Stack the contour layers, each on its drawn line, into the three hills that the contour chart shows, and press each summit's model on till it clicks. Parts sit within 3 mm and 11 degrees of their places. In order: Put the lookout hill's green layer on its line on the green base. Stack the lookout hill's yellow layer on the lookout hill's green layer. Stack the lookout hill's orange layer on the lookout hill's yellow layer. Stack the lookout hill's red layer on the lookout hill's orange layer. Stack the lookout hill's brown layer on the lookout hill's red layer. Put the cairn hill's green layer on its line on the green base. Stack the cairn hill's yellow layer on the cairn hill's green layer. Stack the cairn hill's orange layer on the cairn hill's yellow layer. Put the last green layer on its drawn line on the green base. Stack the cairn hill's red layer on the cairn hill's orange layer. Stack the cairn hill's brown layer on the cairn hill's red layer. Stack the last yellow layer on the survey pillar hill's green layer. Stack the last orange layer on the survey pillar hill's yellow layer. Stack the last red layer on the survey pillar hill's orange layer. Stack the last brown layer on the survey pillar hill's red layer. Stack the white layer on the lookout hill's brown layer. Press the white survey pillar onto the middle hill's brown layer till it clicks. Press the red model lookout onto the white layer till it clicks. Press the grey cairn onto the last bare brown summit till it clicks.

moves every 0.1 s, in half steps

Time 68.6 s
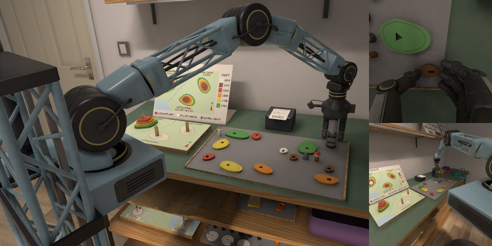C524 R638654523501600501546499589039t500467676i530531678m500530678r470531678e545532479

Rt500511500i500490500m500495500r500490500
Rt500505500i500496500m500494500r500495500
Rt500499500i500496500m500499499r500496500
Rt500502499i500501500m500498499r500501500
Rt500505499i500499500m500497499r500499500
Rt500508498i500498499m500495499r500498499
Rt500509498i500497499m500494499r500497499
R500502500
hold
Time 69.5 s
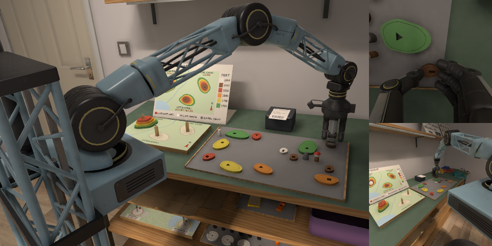C524 R638654523501600501546499589032t500473676i530522677m500528679r470522677e545531479

hold
R499484501
R492464503499496501500
R471432511500486500500
R443410521500478500500
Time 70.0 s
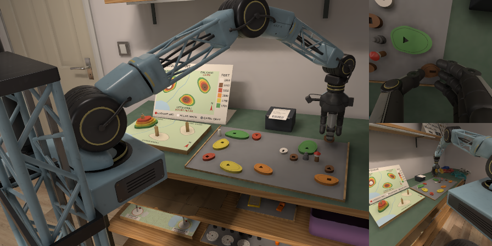C524 R635645524501600501540498591031t500475676i530522677m500529679r470522677e543525478

R415398533500468500500
R394408541499460501500
R382438546499456501500
R375464548499456501500
R372486548499454501500
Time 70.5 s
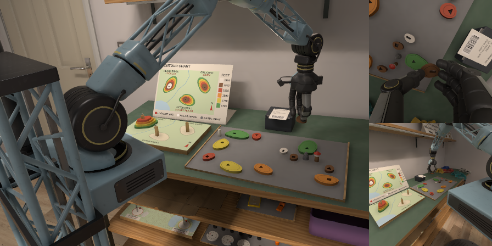C524 R607628534501600502507498600031t500475676i530522677m500529679r470522677e527499479

R372494548499454501500
R373498547499454501500
R373500549499456501500
R373500549499456501500
R373500549499454501500e450468516
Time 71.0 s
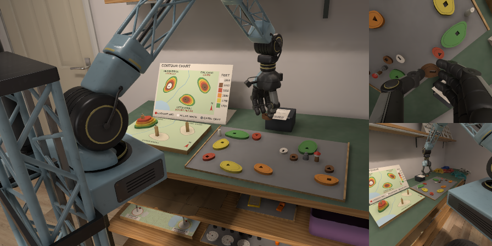C524 R575628547501600501467499594031t500475676i530522677m500529679r470522677e513487481

R373498547499454501500e450470516
R373500547499456501500e451474515
R375500548499456501500e455478513
R375500548499454501500e457482515
R375498548501454501500e455482516
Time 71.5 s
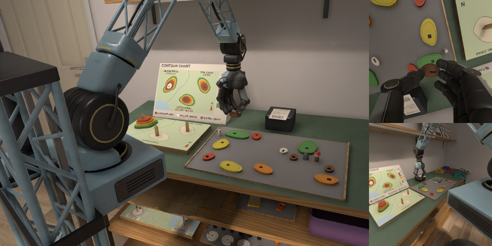C524 R543628559501600501433500574031t500475676i530522677m500529679r470522677e501480485

R373498547501456501500e457486517
R372500548499456501500
R373500549499456501500
R373500549500454500500
R375498548500454500500
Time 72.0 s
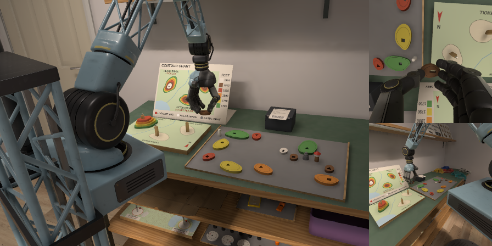C524 R511628571501600501409500542031t500475676i530522677m500529679r470522677e490478490

R375498548501456501500
R375500548500456503500
R376500547501456501500
R375500548500454500500
R373500547500454500500
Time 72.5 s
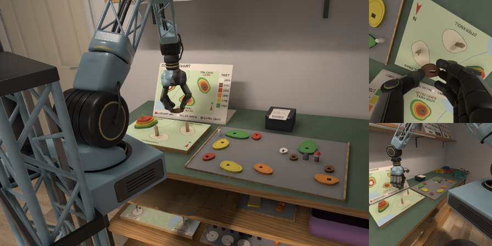C524 R482628582500600501400500508031t500475676i530522677m500529679r470522677e480479497

R373500547500456500500
R376500546501456501500
R375500548501456501500e455522537
R383504545501456501500
R391508542500458500500
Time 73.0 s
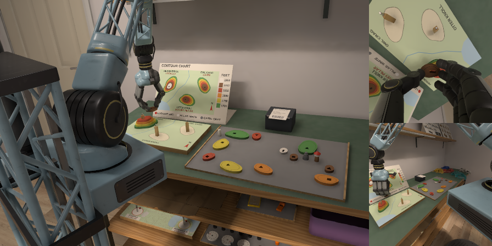C524 R448628594500600501406500465031t500475676i530522677m500529679r470522677e469484507

R421512530500468500500
R447518519501480501500
R475514510501490501500
hold
hold
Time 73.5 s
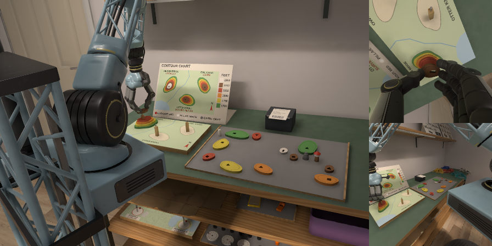C524 R438631598499600500412500453031t500475676i530522677m500529679r470522677e465489512

hold
hold
hold
R503502500
hold
R503506500
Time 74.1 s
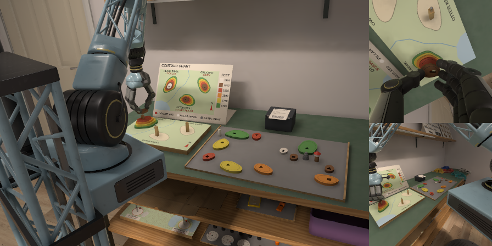C524 R439632598499600501412500453031t500475676i530522677m500529679r470522677e466489512

R500508500499500501500
R500512500
R500510500
R500510500
R500510500
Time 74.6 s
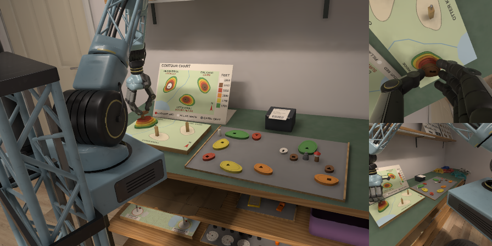C524 R439634598499600500412499453031t500475676i530522677m500529679r470522677e466491513

R500512500
R500512500
R500512500
R500512500
R500512500
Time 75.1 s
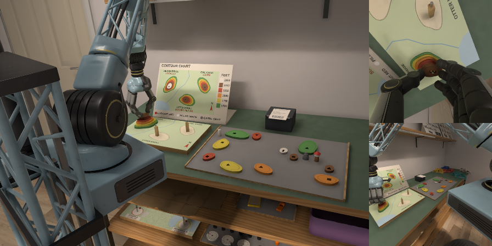C524 R439637598499600500412499453031t500475676i530522677m500530679r470522677e466492514

R500510500
R500510500
R500512500
R500512500
R500510500
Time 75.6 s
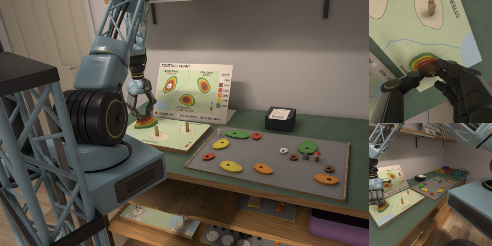C524 R439640598499600500412499453031t500475676i530522677m500529679r470522677e466494516

R500506500
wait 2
Rt500504498i500501500m500493498r500501500
R500504500t500496499i500508501m500500499r500508501
R500502500t500485500i500517501m500509499r500517501
R500498500t500481500i500519501m500513499r500519501
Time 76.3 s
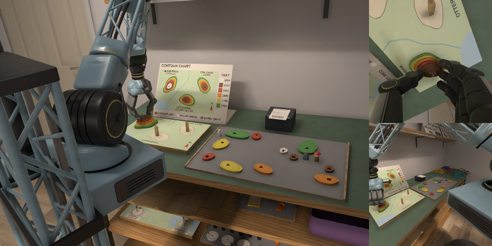C524 R439640598498600500412499453041t500468675i530532678m500533678r470532678e466494516

R500484500t500482501m500514500
R501468499t500490500m500507500
R511452494501504499500m500502500
R526448486500506500500t500499500
R557462473500512500500
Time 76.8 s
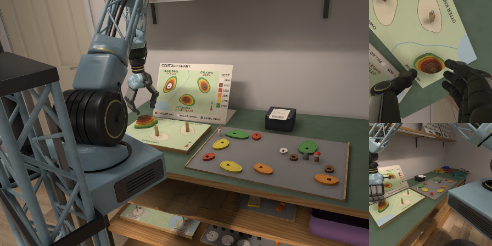C524 R442631596499600500410499456064t500455676i530542678m500542678r470542678e467489511

R586484462500518500500
R610498448500522500500
R622498441500524500500
R630498438500524500500
R632498439499524501500
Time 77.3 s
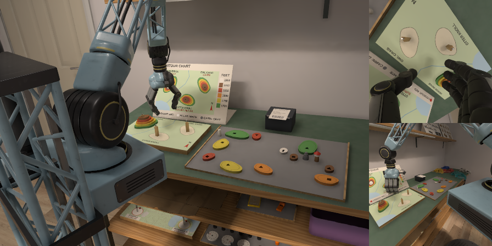C524 R471630583499600501403500474064t500455676i530542678m500542678r470542678e478481500

R630502438499524501500e548480457
R630500438499526499500e543482458
R629500439499526499500e545486457
R630500438499524499500
R632500439500524500500
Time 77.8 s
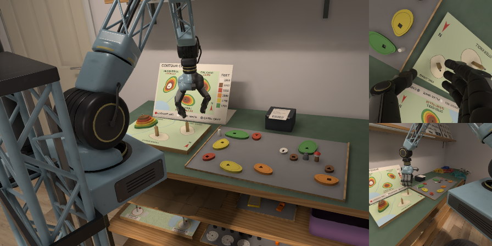C524 R504630568499600501400499496064t500455676i530542678m500542678r470542678e491477489

R629498439500524500500
R630500438499524499500
R632502439499524499500
R630502438499524499500
R629500439501526499500
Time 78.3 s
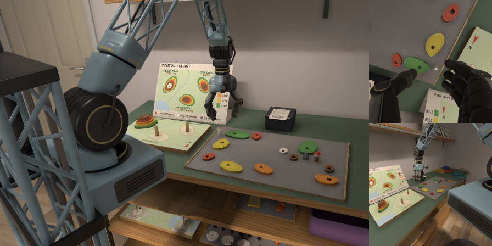C524 R537630552499600501401499517064t500455676i530542678m500542678r470542678e504478478

R629500439501526499500
R630498438499524499500
R630500438499524499500e544518473
R629500439499524499500e543520474
R629500439501526499500e547524472
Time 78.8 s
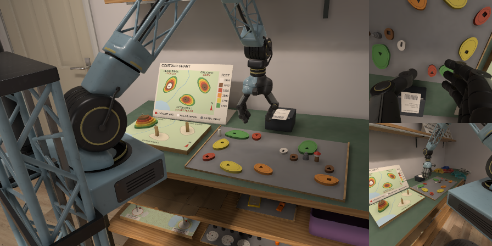C524 R570630537500600500407500538064t500455676i530542678m500542678r470542678e516482470

R629502439501524499500
R630516438499524499500
R629528439499524499500
R622548444500524500500
R611560447501522499500
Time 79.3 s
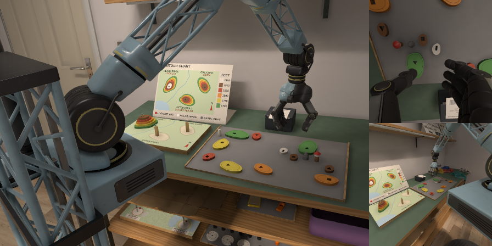C524 R602637522499600500418499557064t500455676i530542678m500542678r470542678e531493464

R580554463500518497500
R550536478500512497500
R522514491
R505506494
hold
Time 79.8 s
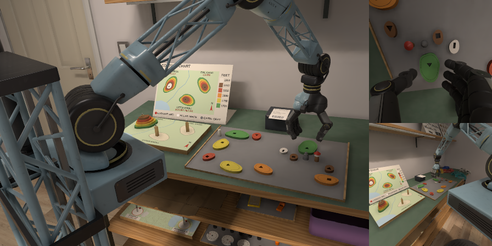C524 R611644517500600500422500563064t500455676i530542678m500542678r470542678e539503463

hold
hold
R500512500t500503500i500496500m500497500r500497500
R500526500t500502500i500499500m500499500r500499500
R499538499t500505500i500498500m500498500r500498500
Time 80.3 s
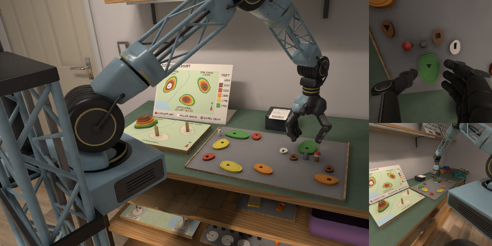C524 R611647517501600500422500562061t500457676i530540678m500541678r470541678e539504463

R499540499t500502500i500498500m500498500r500498500
R499536499i500499500m500499500r500499500
R500528500t500504500i500497500m500497500r500497500
R501516501t500502500i500499500r500498500
R500510500t500503500i500498500m500498500
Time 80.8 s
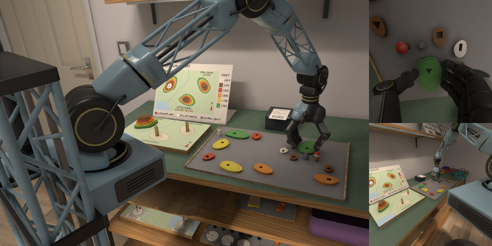C524 R611654517501600500422500562055t500460676i530538678m500538678r470538678e541508465

Rt500499500i500499500
Rt500499500
Rt500499500
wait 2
Rt500503500i500496500m500496500r500496500
Rt500507500i500493500m500493500r500493500
Rt500510500i500490500m500490500r500490500
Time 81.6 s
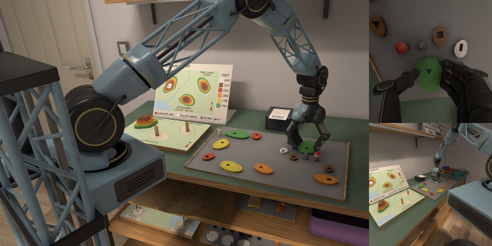C524 R611654517501600500422500562050t500462676i530534678m500535678r470535678e542508465

Rt500512500i500489500m500493500r500489500
Rt500512500i500488500m500501500r500488500
Rt500500499i500489500r500492500
Rt500503498i500501499m500498499r500497498
Rt500507497i500501498m500495499r500496498
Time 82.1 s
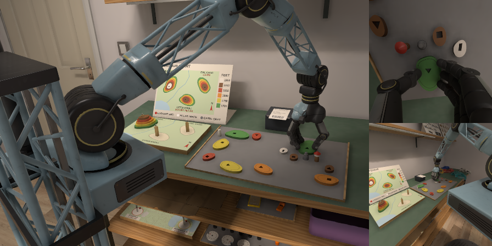C524 R611654518501600501422500562044t500466676i530522679m500533678r470528679e542508464

Rt500510497i500501498m500493499r500496498
R499502499
hold
hold
R499484501
R492464503500498500500
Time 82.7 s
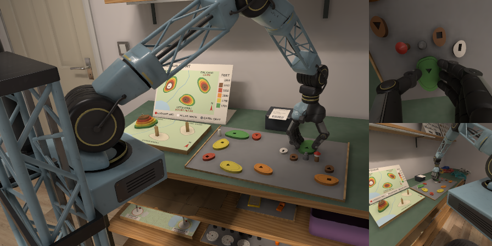C524 R611652517501600501422500562040t500467676i530524677m500531678r470530678e541508464

R472430515500494500500
R449406529500488500500
R421398550499484499500
R399408560497480500500
R385436569499478501500
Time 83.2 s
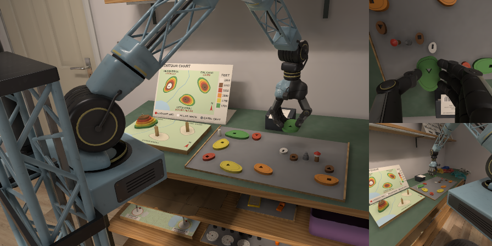C524 R593631528501600500415501552040t500467676i530524677m500531678r470530678e529491464

R384464567499478501500
R384488567499478501500
R383496569500478500500
R383500569501478501500
R383498569501478501500
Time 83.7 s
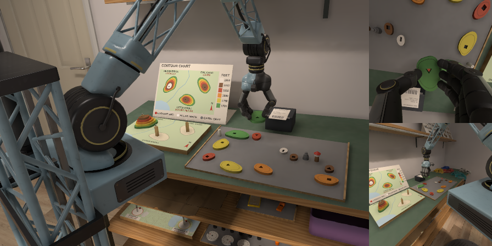C524 R564628545501600501406501535040t500467676i530524677m500531678r470530678e516482471

R384500567499478501500
R384500567499478501500e451490542
R383498569500476500500
R383498569501476501500
R383498566501478501500
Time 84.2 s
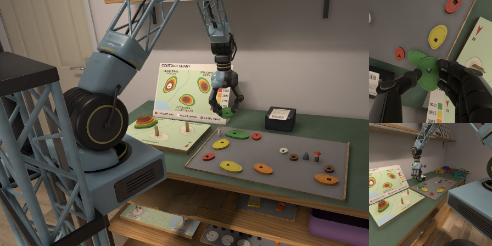C524 R534628562501600501401501515040t500467676i530524677m500531678r470530678e504480481

R385500566499478501500
R384500567500478500500
R384500567500478500500
R391500563501480501500
R403500555501480501500
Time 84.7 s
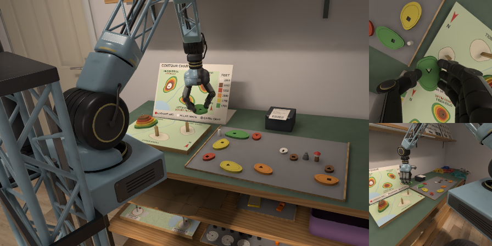C524 R506628578501600501400501497040t500467676i530524677m500531678r470530678e494481492

R430508541500484500500
R454512526500490500500
R481510512
R493504505
hold
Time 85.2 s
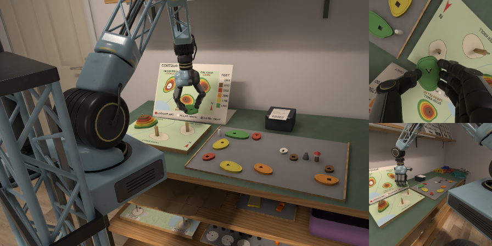C524 R497630583501600501400501490040t500467676i530524677m500531678r470530678e490483497

hold
hold
R497498489
R488500478
R478504461
R471510452
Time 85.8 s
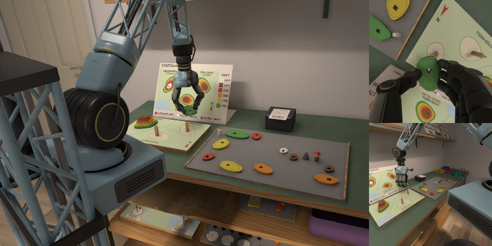C524 R495630579501600501400501490040t500467676i530524677m500531678r470530678e489481495

R474516454
R482518467
R491514483
hold
R500500500
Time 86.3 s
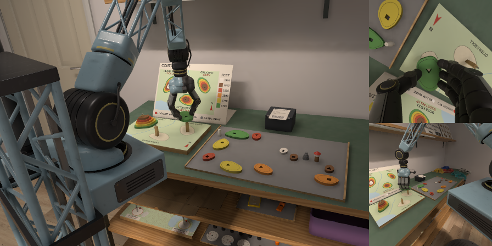C524 R491633572501600501400501490040t500467676i530524677m500531678r470530678e487479493

hold
hold
hold
R501502499
R501506499499500501500
R501510499
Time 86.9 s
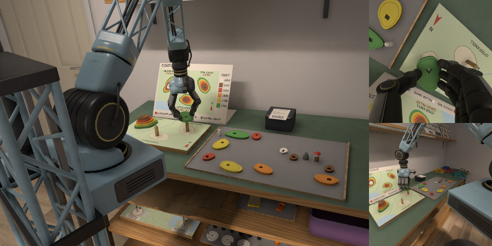C524 R491634572500600501400500490040t500467676i530524677m500531678r470530678e488480494

R500510500
R500510500
R500510500
R500510500
R500510500
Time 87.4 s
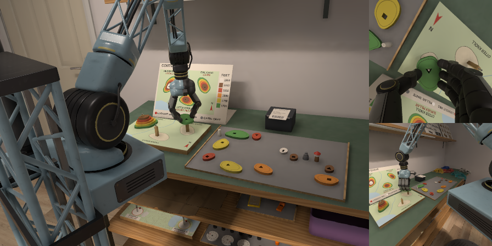C524 R491637572500600500400500490040t500467676i530524677m500531678r470530678e489481495

R500508500
R500510500
R500510500
R500508500
hold
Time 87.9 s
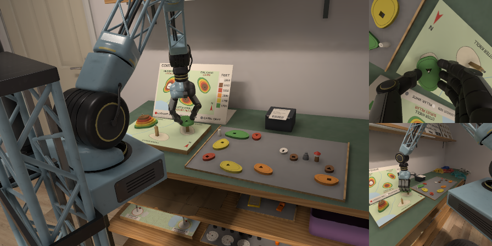C524 R491639572500600500400500490040t500467676i530524677m500531678r470530678e489483496

hold
hold
R500512500
R500524500
R500536500
R500538500
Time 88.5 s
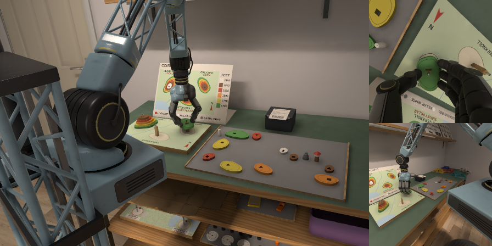C524 R491644572500600500400500491040t500467676i530524677m500531678r470530678e490485499

R500536497
R501530499
R500518500e495508512
R500512500
hold
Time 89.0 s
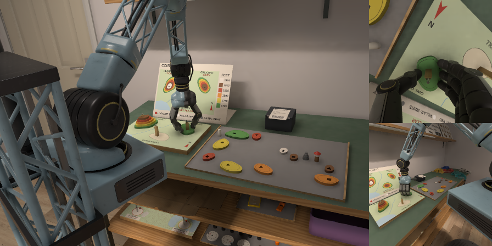C524 R491650572500600500400500490040t500467676i530524677m500531678r470530678e490489502

hold
Rr500495499
R500502500t500505499i500502500m500498499r500498499
R500500500t500498500i500509501m500503500r500504500
R501498499t500494500i500513501m500506500r500507500
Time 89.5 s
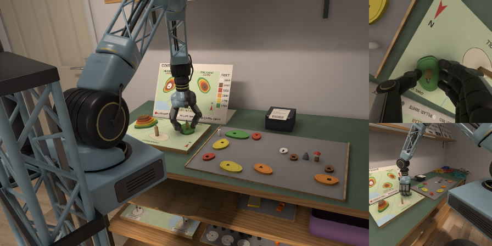C524 R491650572500600500400500490041t500467676i530529678m500532678r470531678e490489502

R501484499t500492500m500507500r500508500
R501466499m500505500
R500434500t500497500i500503500r500502500
R501412496500504500500
R506414484500516500500
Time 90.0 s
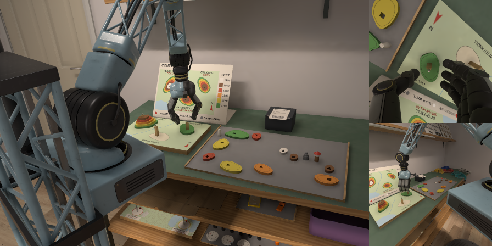C524 R491636572500600501400500492054t500460676i530537678m500538678r470538678e488482496

R517434467500532500500
R530466446500554500500
R541486429500572500500
R544498416499580501500
R546500412499582501500
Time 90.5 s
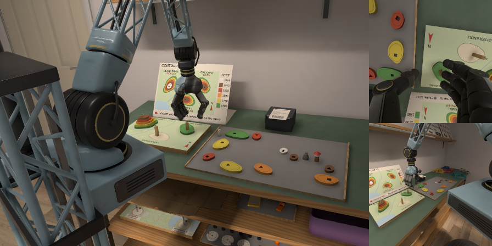C524 R500630556500600501411500546054t500460676i530538678m500538678r470538678e484471485

R547500410499582501500
R547500410500582500500
R547500410500582500500
R547500410497582500500
R549500412497582500500e486482479
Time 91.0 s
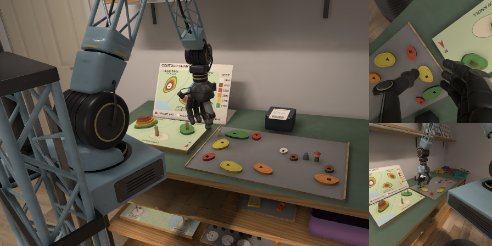C524 R512630533500600501464499593054t500460676i530538678m500538678r470538678e482465477

R547500410499582499500e488484481
R547500410500582500500e492486479
R547502410500582500500e498490482
R549514412499582499500e507498490
R547528413497582500500e520506499
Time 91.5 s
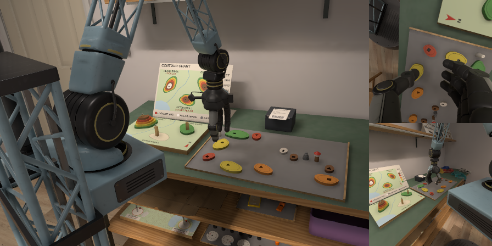C524 R524632511501600501536499593054t500460676i530538678m500538678r470538678e481462472

R543546417499580501500
R539558425500574500500
R529552442499556499500
R518536462499536499500
R509516484499518499500
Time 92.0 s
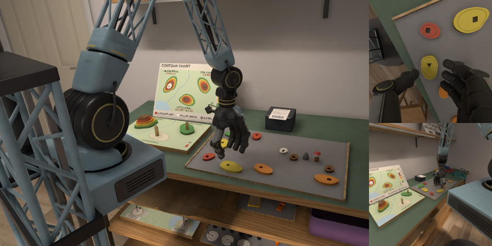C524 R532643496500600500577500564054t500460676i530538678m500538678r470537678e491467474

hold
hold
hold
hold
R500514500t500503500i500497500m500496500r500496500
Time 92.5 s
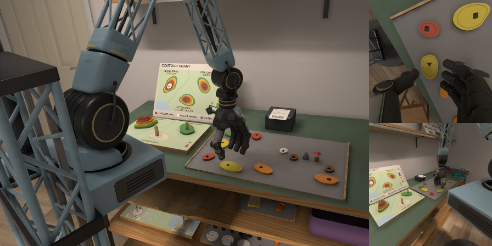C524 R532643496501600500577500563054t500460676i530538678m500538678r470537678e491468475

R499526501t500502500i500499500m500499500r500499500
R499540501t500505500i500498500m500498500r500497500
R500542503t500502500i500498500m500498500r500498500
R499536501503500500500i500499500m500499500
R499526501t500504499i500497499m500496499r500497499
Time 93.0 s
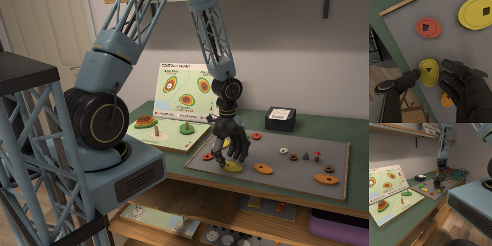C524 R532652496501600500577499563048t500464676i530535678m500535678r470534678e497474479

R499516499t500500501i500500501m500499500r500499500
R500510500t500503500i500499500m500499500r500498500
R500506500t500499500i500499500r500501500
hold
Rt500499500i500499500r500501500
hold
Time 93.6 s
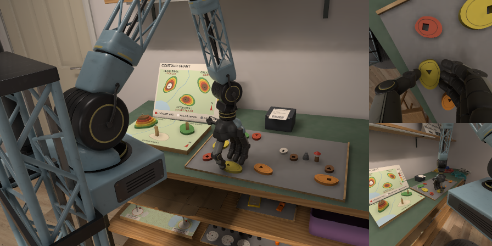C524 R532654496501600501577499564045t500465676i530533678m500534678r470533678e500475479

hold
Rt500503500i500497500m500497500r500497500
Rt500504500i500495500m500495500r500495500
Rt500504500
Rt500504500i500495500m500495500r500496500
Rt500504500i500495500m500495500r500495500
